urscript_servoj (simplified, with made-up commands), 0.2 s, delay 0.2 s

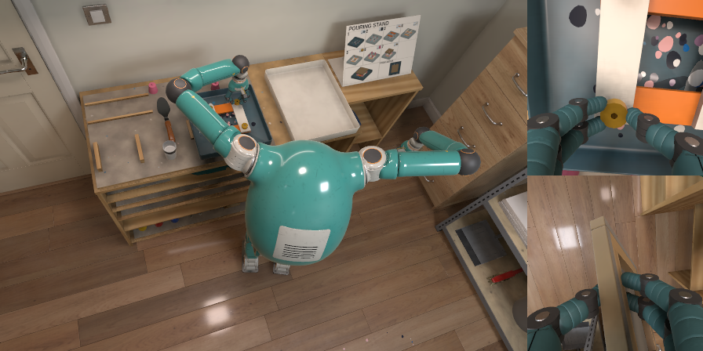R joints 106 118 -123 114 93 -51 -3, 302 -528 -14, 1 0 -100, 96 27 1, 8, tips 0 -13 144, 12 13 145, -12 11 146. L joints 98 77 -77 107 -85 81 165, 487 263 84, 0 0 -100, -38 92 0, 17, tips 0 18 145, 12 -16 146, -12 -16 146. Torso joints 424. Base. Camera -609 282 1476, 46 -10 -88, 3 -99 13
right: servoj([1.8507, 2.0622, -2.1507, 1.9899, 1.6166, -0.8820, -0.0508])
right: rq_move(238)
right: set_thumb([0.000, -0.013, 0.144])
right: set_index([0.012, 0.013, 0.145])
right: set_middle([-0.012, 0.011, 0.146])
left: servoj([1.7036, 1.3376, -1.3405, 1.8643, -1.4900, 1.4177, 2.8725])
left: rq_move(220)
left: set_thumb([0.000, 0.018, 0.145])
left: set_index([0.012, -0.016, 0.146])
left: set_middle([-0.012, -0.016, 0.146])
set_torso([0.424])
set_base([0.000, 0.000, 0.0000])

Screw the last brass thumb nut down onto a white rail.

right: servoj([1.8506, 2.0640, -2.1497, 1.9926, 1.6122, -0.8822, -0.0476])
right: rq_move(254)
right: set_thumb([0.000, 0.006, 0.135])
right: set_index([0.012, -0.004, 0.138])
right: set_middle([-0.012, -0.002, 0.140])
left: servoj([1.6947, 1.3348, -1.3433, 1.8646, -1.4969, 1.4098, 2.8729])
left: rq_move(249)
left: set_thumb([0.000, 0.002, 0.138])
left: set_index([0.012, -0.004, 0.142])
left: set_middle([-0.012, -0.004, 0.142])
